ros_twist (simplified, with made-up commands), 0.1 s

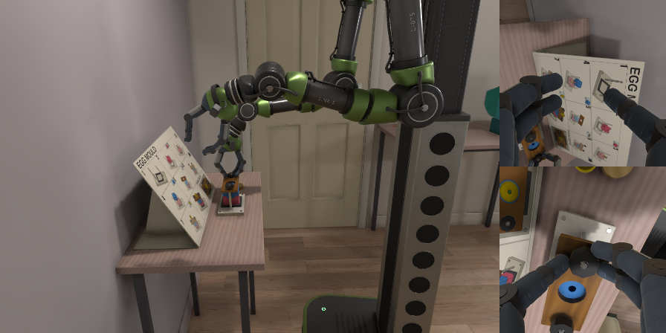R 513 -75 911, 1 0 -100, -87 -49 0, 22, tips 0 -21 145, 12 16 146, -12 20 146. L 508 268 1128, 55 4 -83, 83 -3 55, 39, tips 0 29 146, 12 -27 147, -12 -27 147. Camera 242 1058 1362, 16 -92 -35, -99 -16 -4

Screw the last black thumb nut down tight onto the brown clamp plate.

right_twist: {linear: {x: 0.000, y: 0.000, z: 0.000}, angular: {x: 0.00, y: 0.00, z: 0.00}}
right_gripper: {position: 0.028}
right_thumb: {thumb_x: 0.000, thumb_y: -0.020, thumb_z: 0.003}
right_index: {index_x: 0.000, index_y: 0.013, index_z: 0.002}
right_middle: {middle_x: 0.000, middle_y: 0.026, middle_z: 0.002}
left_twist: {linear: {x: 0.000, y: 0.000, z: 0.000}, angular: {x: 0.00, y: 0.00, z: 0.00}}
left_gripper: {position: 0.039}
left_thumb: {thumb_x: 0.000, thumb_y: 0.000, thumb_z: 0.000}
left_index: {index_x: 0.000, index_y: 0.000, index_z: 0.000}
left_middle: {middle_x: 0.000, middle_y: 0.000, middle_z: 0.000}
